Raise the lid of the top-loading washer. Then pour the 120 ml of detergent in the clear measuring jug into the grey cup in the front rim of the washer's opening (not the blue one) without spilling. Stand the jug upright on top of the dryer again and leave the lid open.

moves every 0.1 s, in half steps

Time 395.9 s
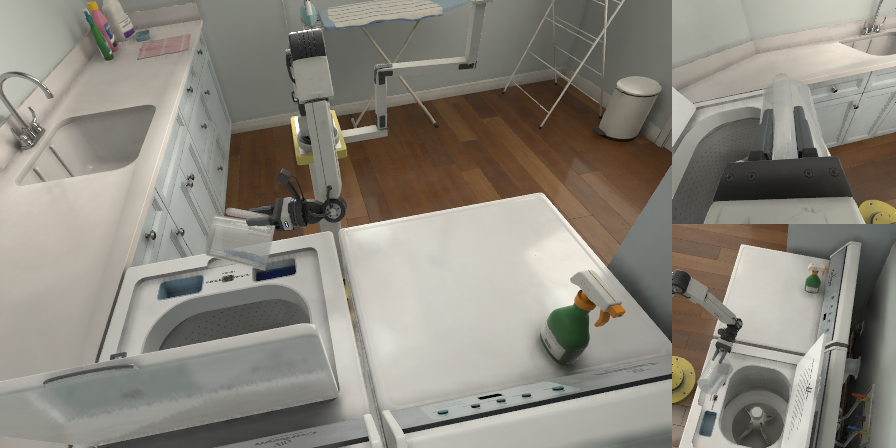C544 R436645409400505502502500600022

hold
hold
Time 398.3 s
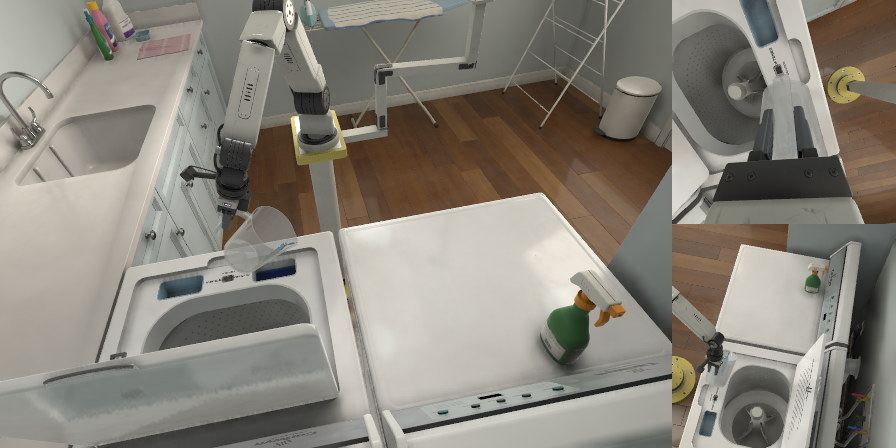C544 R427647408465594503509500600022

R623506493497508470500
R623506493497510474500
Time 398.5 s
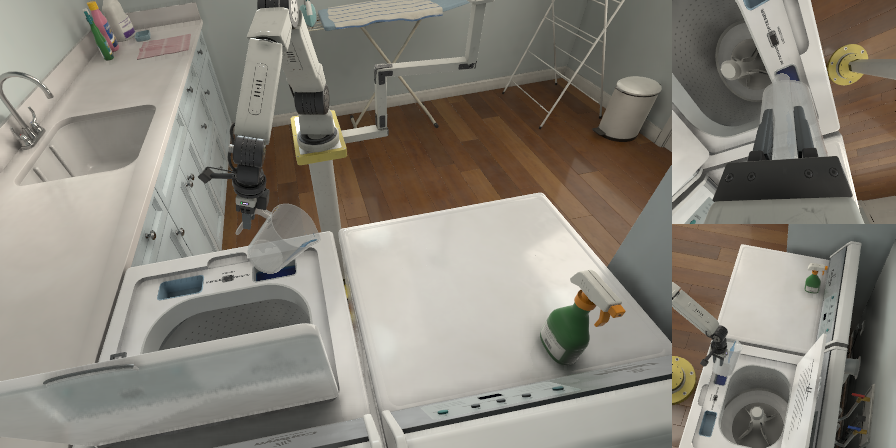C544 R439647407476597502511501599022

R623508493497510477500
R623510493498508479500
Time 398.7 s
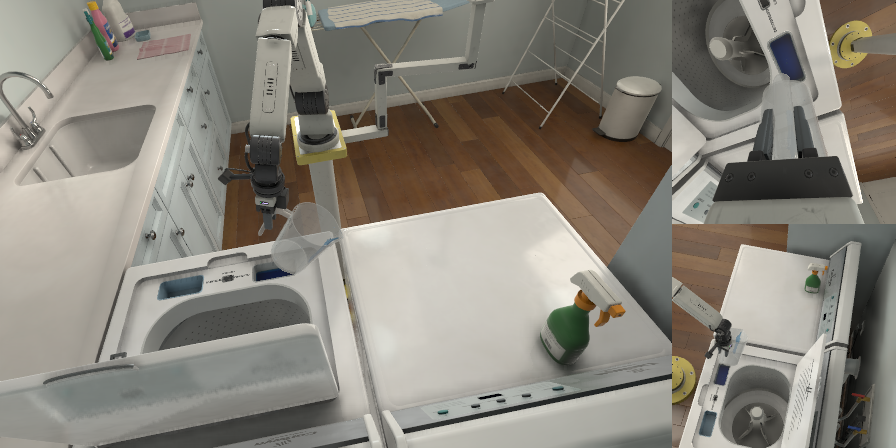C544 R452648406484599502515501599022

R622510494498508479500
R622510494497508481500
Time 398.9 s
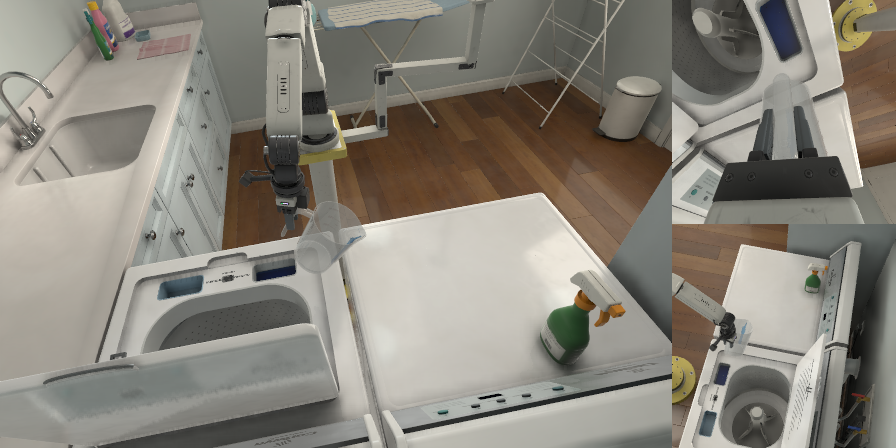C544 R465649405492600501517500598022

R622512494497508481500
R622514494497508481500
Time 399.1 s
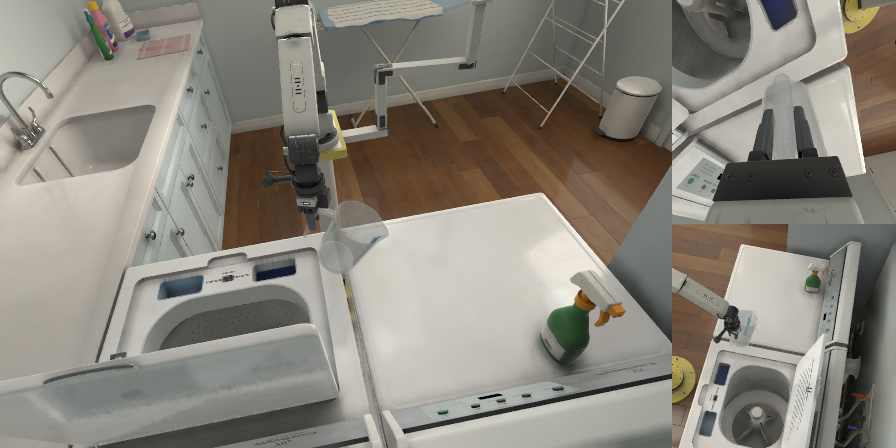C544 R477650405498600500520501598022

R619512493498508483500
R619512493496508484500
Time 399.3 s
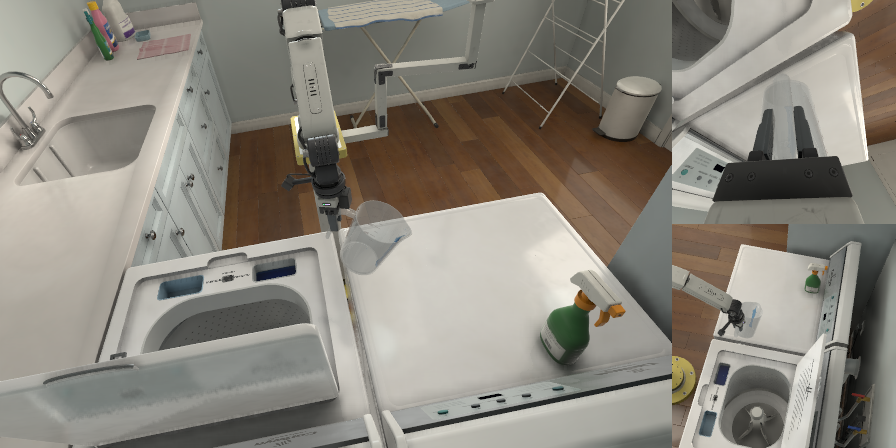C544 R489652404504600499523500597022

R621514492496508484500
R621514492496508484500
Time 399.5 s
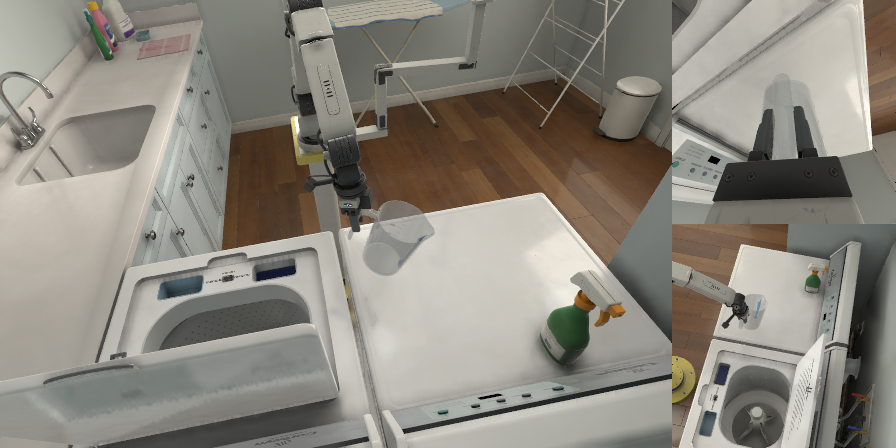C544 R502653403509600497526501597022

R618514491496506484500
R618512491494506485500
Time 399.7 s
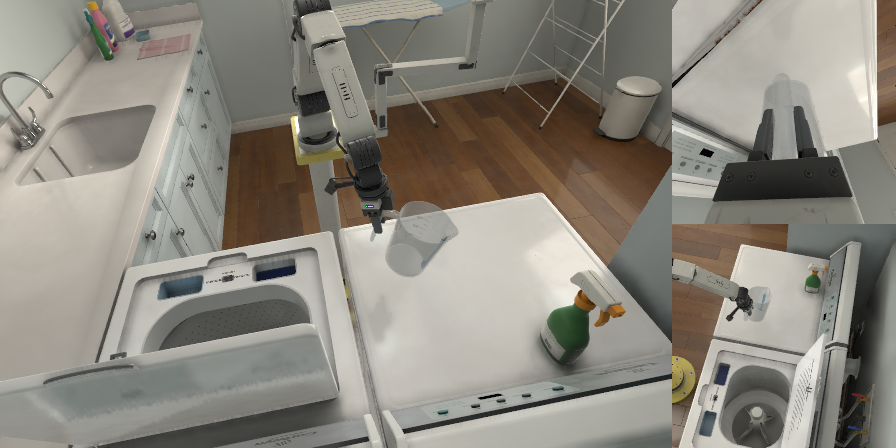C544 R514654402514599495528500596022

R618514491495508487500
R620514490497508486500
